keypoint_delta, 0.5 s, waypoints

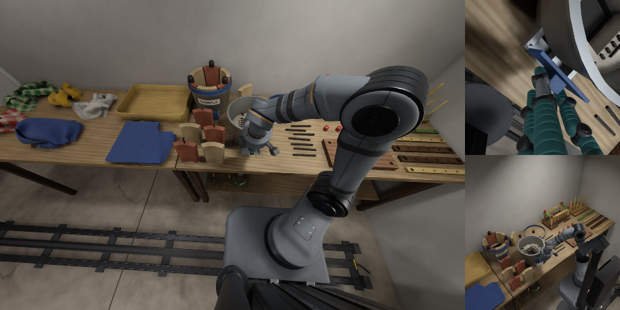R 88 578 408, 2 95 30, 5 -30 95, 28. Base. Camera 674, 0 84 54, 100 0 0

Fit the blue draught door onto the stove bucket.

R501500503501490529498507474 B500500500
